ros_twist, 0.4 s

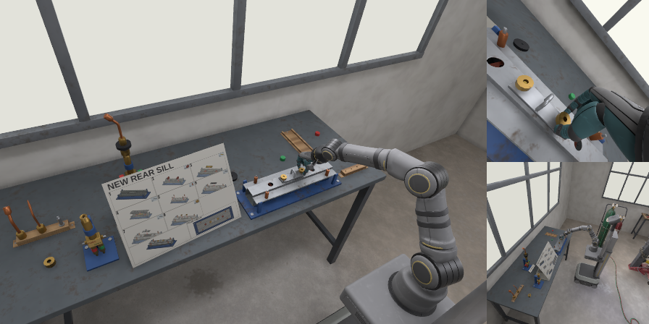R 619 47 98, 0 0 -100, 100 -2 0, 12, tips 13 22 105, 12 57 105, 6 38 59. Base. Camera -41 746 960, 63 -39 -67, -48 -88 7

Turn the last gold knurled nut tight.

twist: {linear: {x: 0.000, y: 0.000, z: 0.000}, angular: {x: 0.00, y: 0.00, z: 0.00}}
gripper: {position: 0.014}
thumb: {thumb_x: -0.032, thumb_y: 0.002, thumb_z: 0.001}
index: {index_x: 0.030, index_y: -0.004, index_z: 0.001}
middle: {middle_x: 0.000, middle_y: 0.000, middle_z: 0.000}
cmd_vel: {linear: {x: 0.000, y: 0.000}, angular: {z: 0.000}}
